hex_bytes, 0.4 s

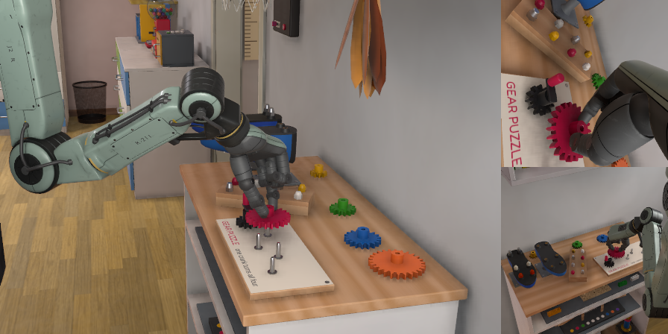R 36 434 1081, 28 95 -15, 51 -2 86, 6, tips 21 40 148, 21 75 149, 8 54 76, -14 52 68. Base. Camera 508, 0 32 95, 100 -1 0

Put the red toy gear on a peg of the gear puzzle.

81D7FB87580D80C825FFF800800800800800800800800800800800800800800800
